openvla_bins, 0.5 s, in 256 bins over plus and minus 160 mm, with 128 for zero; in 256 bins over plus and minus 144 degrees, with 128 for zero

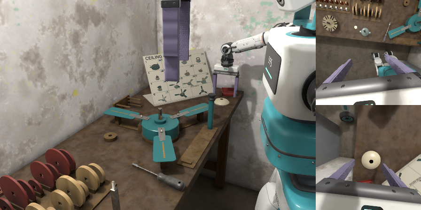R 385 -68 1492, 3 91 41, -88 -17 44, 106. L 39 -81 500, 3 91 41, 22 -41 89, 128. Base. Camera 626, -3 -91 -41

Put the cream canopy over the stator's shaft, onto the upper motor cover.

123 132 130 128 128 128 211 128 128 128 128 128 128 255 128 128 128
